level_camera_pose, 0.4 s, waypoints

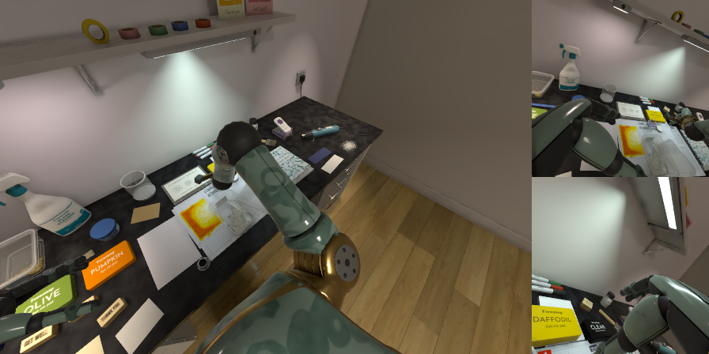R -138 465 480, -11 84 54, 9 -53 84, 81, tips 13 -10 103, 18 89 104, 3 90 105. L -264 297 49, 63 47 62, 76 -25 -60, 81, tips 13 10 103, 18 -89 104, 3 -89 105. Camera 1387, 0 76 65, 100 0 0
R465616370489584554509447584081t500500500i500500500m500500500 L434574262563547562576475440081t500500500i500500500m500500500

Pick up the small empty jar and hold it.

R465619370478586546509455589065t500511501i500489501m500487500 L434579267563547562576475440077t500495501i500505501m500505500
